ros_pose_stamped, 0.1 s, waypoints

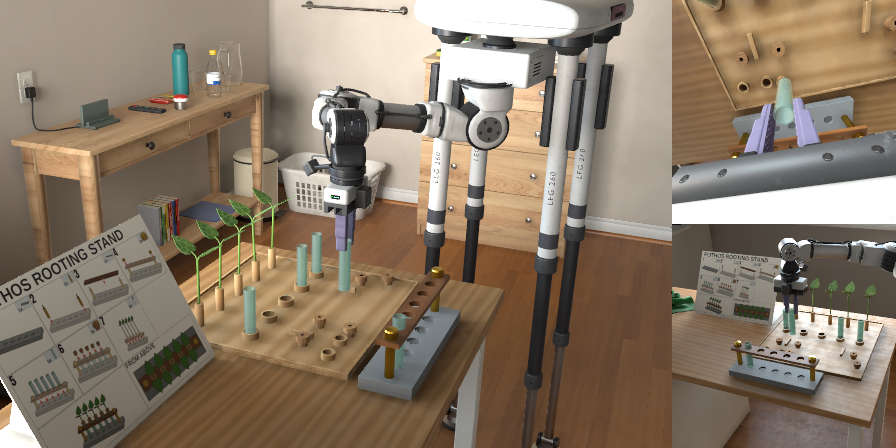R 794 -42 202, 0 -1 -100, -99 -17 0, 23. Base. Camera 2021 689 775, -80 -49 -35, -53 85 2
pose: {position: {x: 0.7938, y: -0.0424, z: 0.2023}, orientation: {x: 0.764, y: -0.645, z: 0.004, w: 0.001}}
gripper: {position: 0.0229}
base: {forward: 0.0000, left: 0.0000, turn_left: 0.000}

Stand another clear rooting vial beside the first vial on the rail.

pose: {position: {x: 0.8124, y: 0.0439, z: 0.2280}, orientation: {x: 0.764, y: -0.645, z: 0.005, w: -0.002}}
gripper: {position: 0.0151}
base: {forward: -0.0005, left: -0.0002, turn_left: 0.000}
